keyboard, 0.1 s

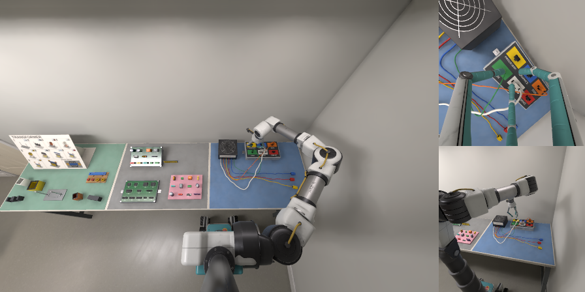R 260 1043 605, 6 97 23, 92 -15 35, 38, tips 0 -25 199, 22 12 199, -22 13 199. Base. Camera 1198, 0 87 49, 100 1 0

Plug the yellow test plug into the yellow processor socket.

> d9 r6 s9 i1 e4 l1
